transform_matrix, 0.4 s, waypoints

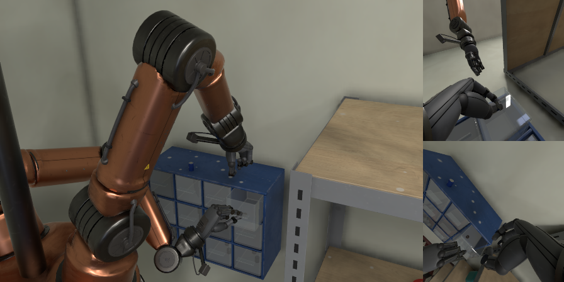R 421 -245 1334, 1 0 -100, 100 -1 1, 9, tips 14 24 90, 15 55 91, 6 36 62, -9 34 55. L 428 -246 1201, 79 -61 -13, -10 8 -99, 0, tips 13 -35 104, 14 -44 105, 6 -38 52, -8 -36 47. Camera -436 -629 1838, 81 43 -40, 46 -89 -2
right matrix: 0.006 1.000 0.008 0.421 1.000 -0.006 0.000 -0.245 0.000 0.008 -1.000 1.334; gripper: 0.009; thumb: 0.014 0.024 0.090; index: 0.015 0.055 0.091; middle: 0.006 0.036 0.062; ring: -0.009 0.034 0.055
left matrix: -0.611 -0.097 0.786 0.428 -0.792 0.082 -0.605 -0.246 -0.006 -0.992 -0.127 1.201; gripper: 0.000; thumb: 0.013 -0.035 0.104; index: 0.014 -0.044 0.105; middle: 0.006 -0.038 0.052; ring: -0.008 -0.036 0.047

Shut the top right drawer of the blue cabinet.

right matrix: 0.005 1.000 0.003 0.421 1.000 -0.005 -0.001 -0.247 -0.001 0.003 -1.000 1.336; index: 0.014 0.055 0.091
left matrix: -0.609 -0.100 0.787 0.476 -0.793 0.085 -0.603 -0.244 -0.006 -0.991 -0.131 1.200; thumb: 0.019 -0.073 0.077; index: 0.023 -0.007 0.074; middle: 0.005 -0.037 0.053; ring: -0.008 -0.035 0.048
